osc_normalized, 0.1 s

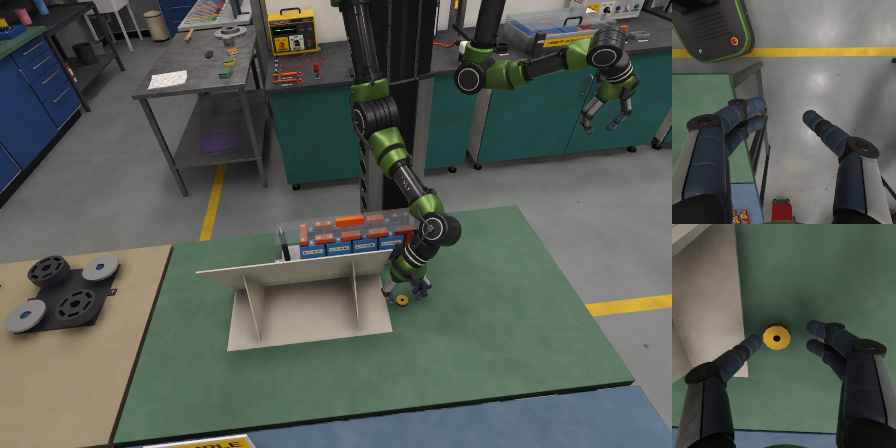R 531 -247 28, 0 0 -100, 4 100 0, 49, tips 0 -34 145, 12 33 146, -12 33 146. L 343 438 268, 1 1 -100, 32 95 1, 41, tips 0 30 145, 12 -28 146, -12 -29 146. Base. Camera 1054 -543 859, -71 17 -69, 30 95 -7

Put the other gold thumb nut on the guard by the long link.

[0.005, 0.003, -0.007, 0.000, 0.000, 0.000, 0.36, 0.000, 0.008, 0.000, 0.000, -0.008, 0.000, 0.000, -0.009, 0.000, 0.000, 0.000, 0.000, 0.000, 0.000, 0.000, 0.35, 0.000, 0.000, 0.000, 0.000, 0.000, 0.000, 0.000, 0.000, 0.000, 0.000, 0.000, 0.000]
